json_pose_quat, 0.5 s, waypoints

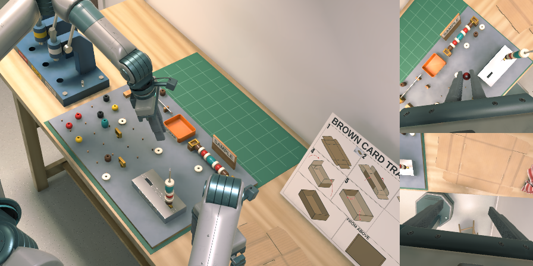R 463 -440 272, 0 0 -100, 0 -100 0, 128. L 616 51 158, 21 -15 -97, -58 -82 -1, 20. Base. Camera -8 -986 1480, 40 54 -74, 84 -54 5
{"right": {"position": [0.463, -0.440, 0.272], "rotation": [0.000, -1.000, 0.000, 0.001], "gripper": 0.128}, "left": {"position": [0.616, 0.051, 0.158], "rotation": [0.037, 0.944, -0.302, 0.125], "gripper": 0.020}, "base": [0.000, 0.000, 0.000]}

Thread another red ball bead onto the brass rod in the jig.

{"left": {"position": [0.567, -0.072, 0.221], "rotation": [0.040, 0.944, -0.302, 0.124], "gripper": 0.000}}
